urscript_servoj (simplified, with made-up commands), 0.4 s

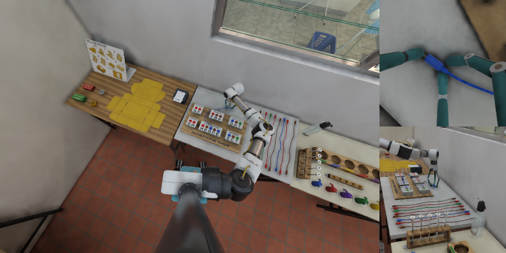R joints 67 37 -79 71 71 -82 -65, 674 -313 13, 1 -4 -100, -16 99 -4, 29, tips 0 -38 201, 11 7 201, -10 6 201. Torso joints 410. Base. Camera 43 -4 1107, 36 3 -93, 8 -100 0
servoj([1.1681, 0.6505, -1.3770, 1.2447, 1.2352, -1.4251, -1.1425])
rq_move(212)
set_thumb([0.000, -0.038, 0.201])
set_index([0.011, 0.007, 0.201])
set_middle([-0.010, 0.006, 0.201])
set_torso([0.410])
set_base([0.000, 0.000, 0.0000])

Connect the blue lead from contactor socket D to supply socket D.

servoj([1.1669, 0.6501, -1.3777, 1.2426, 1.2344, -1.4231, -1.1434])
rq_move(229)
set_thumb([0.000, -0.041, 0.199])
set_index([0.002, 0.000, 0.198])
set_middle([-0.002, 0.001, 0.198])
set_base([0.000, 0.000, -0.0001])
